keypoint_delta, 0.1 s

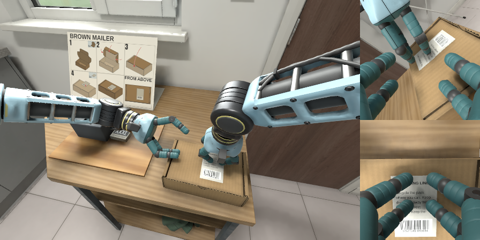R 105 375 261, 7 96 27, 97 0 -24, 14, tips 19 -15 131, 19 15 131, -19 15 131, -19 -16 131. L -2 349 286, 92 23 -31, -38 68 -62, 54, tips 19 35 131, 19 -35 131, -19 -35 131, -19 32 131. Base. Head 11 43. Camera 460, 0 68 73, 100 0 0

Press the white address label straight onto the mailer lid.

R493508476506501498497500500t500500500i500500500m500503501r500489504 L500507501498503499501495503t500500500i500500500m500500500r500522499 B500500500
